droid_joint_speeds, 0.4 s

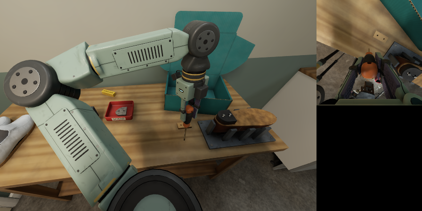R joints -50 112 61 125 48 96 -115, 499 -132 171, -11 -6 -99, 50 -87 -1, 31. Torso joints 618. Base. Head -4 46. Camera 236 -5 499, 69 -5 -72, -7 -100 0

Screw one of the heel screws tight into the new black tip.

[0.01, 0.10, -0.17, -0.11, -0.07, 0.08, -0.04, 0.82, 0.000, 0.000, 0.000, 0.000, 0.00, 0.00]
